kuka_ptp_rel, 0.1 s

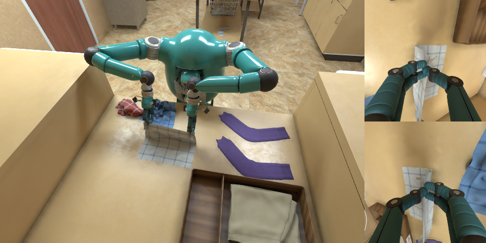R joints 101 73 -82 136 68 -77 -89, 431 -172 109, 44 0 -90, -90 0 -44, 0, tips 0 -4 142, 12 7 144, -12 6 145. L joints 109 51 -85 125 -110 81 101, 445 61 109, 44 0 -90, 90 0 44, 0, tips 0 3 142, 12 -5 146, -12 -3 144. Torso joints 459. Base. Camera 1015 179 878, -62 -17 -77, -21 98 -5

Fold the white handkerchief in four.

R: PTP_REL {A1 -0.07, A2 -0.10, A3 -0.05, A4 -0.01, A5 -0.13, A6 -0.01, A7 0.10}
L: PTP_REL {A1 -0.12, A2 -0.08, A3 -0.07, A4 0.03, A5 -0.17, A6 -0.01, A7 0.11}
L: GRIP(0.4)
